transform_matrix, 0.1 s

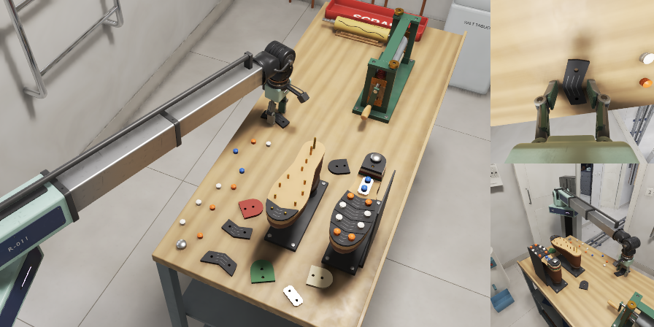R 658 838 18, 0 0 -100, -46 -89 0, 52. Base. Camera 740 -410 1210, -10 65 -75, 99 13 -1
matrix: 0.886 -0.464 0.001 0.658 -0.464 -0.886 -0.001 0.838 0.001 0.001 -1.000 0.018; gripper: 0.052
base: 0.000 0.000 0.000

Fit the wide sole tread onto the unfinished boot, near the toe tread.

gripper: 0.012
